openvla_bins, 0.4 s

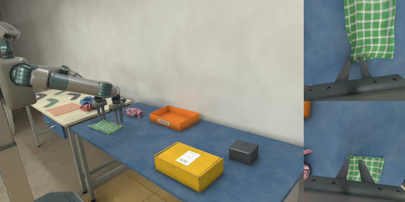R -257 170 1860, 10 95 31, -65 30 -70, 35. L -435 160 2044, 11 95 31, -61 30 -73, 32. Base. Camera 751, -11 -95 -31

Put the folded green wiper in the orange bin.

128 128 128 128 128 128 69 131 106 125 129 128 128 69 128 128 128
